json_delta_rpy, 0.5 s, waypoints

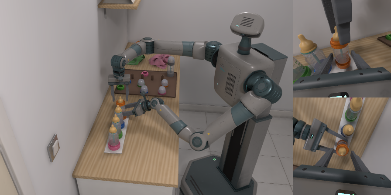R 673 -295 151, 0 0 -100, 96 -30 0, 72. L 670 -292 59, 72 -55 -42, -61 -79 0, 76. Base. Camera 1009 1047 1111, -29 -77 -57, -94 35 1

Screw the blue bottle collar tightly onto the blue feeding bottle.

{"right": {"position": {"x": -43.2, "y": -104.8, "z": 24.2}, "rotation": {"roll": 0.0, "pitch": -0.1, "yaw": 36.4}}, "left": {"position": {"x": -47.6, "y": 39.8, "z": 0.6}, "rotation": {"roll": 0.0, "pitch": 0.1, "yaw": 0.1}}, "base": {"forward": 0.1, "left": -0.2, "turn_left": 0.0}}
